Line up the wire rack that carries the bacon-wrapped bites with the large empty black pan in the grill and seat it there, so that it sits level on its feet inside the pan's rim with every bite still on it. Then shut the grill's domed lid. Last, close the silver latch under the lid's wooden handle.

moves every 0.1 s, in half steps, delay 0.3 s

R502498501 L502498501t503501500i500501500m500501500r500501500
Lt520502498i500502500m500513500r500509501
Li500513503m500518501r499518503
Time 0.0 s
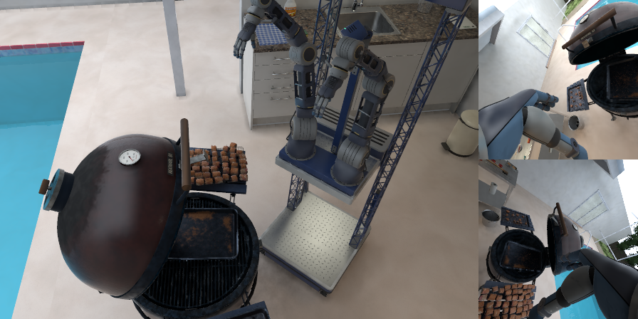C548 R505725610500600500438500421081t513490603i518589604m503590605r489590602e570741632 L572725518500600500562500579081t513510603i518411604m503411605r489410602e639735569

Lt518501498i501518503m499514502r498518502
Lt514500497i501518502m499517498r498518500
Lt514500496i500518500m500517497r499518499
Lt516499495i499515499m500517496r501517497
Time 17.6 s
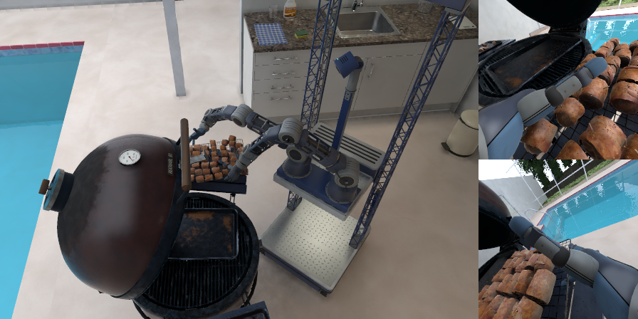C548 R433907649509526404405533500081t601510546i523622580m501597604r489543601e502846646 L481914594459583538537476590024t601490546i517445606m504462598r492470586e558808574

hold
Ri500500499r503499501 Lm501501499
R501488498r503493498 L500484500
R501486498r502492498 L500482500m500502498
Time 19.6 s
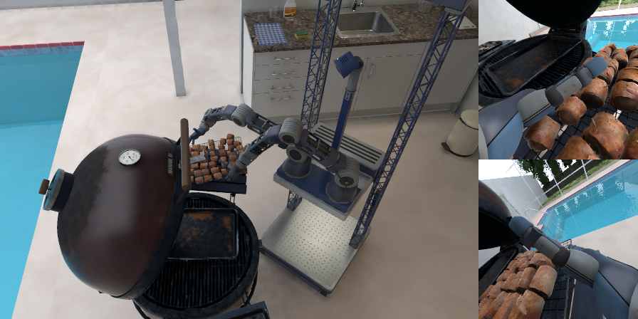C548 R433908649509526404406533500081t601510546i523620582m499597604r491550604e502846646 L481914594459583538537476590025t601490546i518443606m504462597r492470587e558808574

R503516499 L502514501m500504498
R501514498r501497499 L502512501m500504497
R501510498r501496499 L501506503i500504499m499504495
R503504499 L500502500m500502496
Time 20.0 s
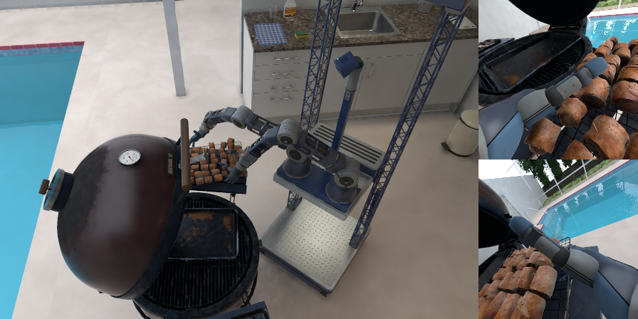C548 R433912649509526404406533500081t601510546i523620582m501596604r491551605e502849646 L481919594459583538537477590024t601490546i518444606m505462599r492469588e557811575

R503502499m503496501 L500500500m500500497
R502500501 L501498498m500498498
R502502501 L501500498m500497500
Rm502499501r500497499 L501500498i500502500m500496502
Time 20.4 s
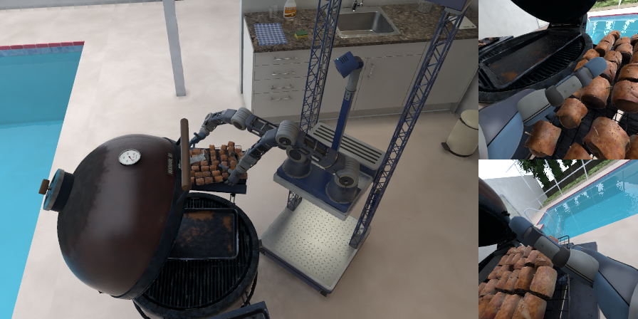C548 R433916648509526404405532500081t601510546i523621582m502594604r491551605e502853647 L481923594459583538537477590022t601490546i518446605m504464596r492469588e555814576

R502500501 Li500501500m500498503
Rm501499501r500497499 L503498499m500501502
hold
Rr500498499
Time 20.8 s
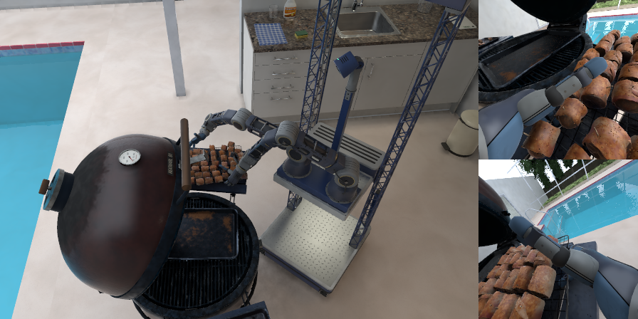C548 R433917649509526404405531499081t601510546i523621581m504593605r492547604e502855647 L481923594459583538537477590023t601490546i518448605m504460597r492470587e555815576

Ri500501498 Li500502500r501503497
Ri500503497
R502496501 L504496493r501503497
R499498506 L504496487i500501499
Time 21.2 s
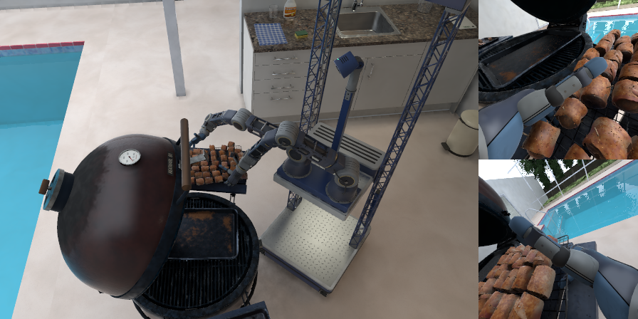C548 R433917649509526404405531499081t601510546i523621581m504593606r492545603e502855647 L481923594459583538537477590022t601490546i518448605m504462598r493471586e555815576

R493498510i500499501 L503494481500498500500
R487498509500498500500i500498503 L500494482
R482498505 L496494489500496500500
R479498501500498500500 L493496501500496500500
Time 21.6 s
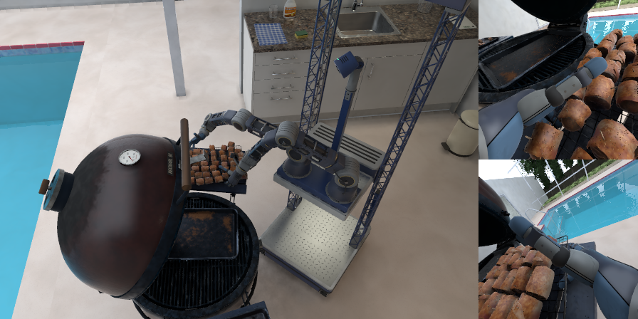C548 R432918650509526404405531499081t601510546i523623578m505592606r492545602e503857648 L481923592459583538537477590021t601490546i518450605m504462598r493472586e554815575

R481496497500496500500i500500499 L493498510500496500500
R483498494i500501498 L495498515
R486496493i500502497 L497498521500498500500r501502499
R488494492499498502500 L498498523
